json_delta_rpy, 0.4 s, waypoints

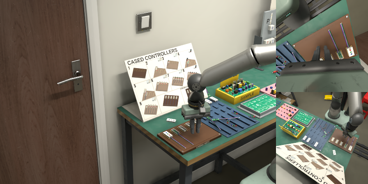R 351 240 41, -1 -2 -100, 38 92 -2, 13. Camera -548 1130 857, 74 -50 -45, -56 -83 -2

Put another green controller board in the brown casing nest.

{"arm": {"position": {"x": 14.0, "y": -99.5, "z": 6.3}, "rotation": {"roll": 1.1, "pitch": 0.3, "yaw": -46.6}}}
